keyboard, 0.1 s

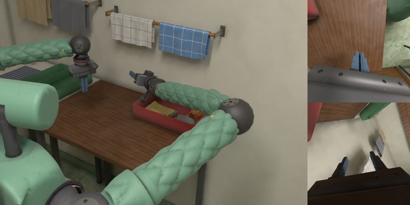R -64 708 1566, -47 8 88, -85 -32 -42, 65. L -304 722 1431, 0 100 -1, -81 0 -59, 2. Camera 903, 1 48 88, 100 -2 0

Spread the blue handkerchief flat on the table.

R> d6 r5 s3 i1 e1 j3 L> z4
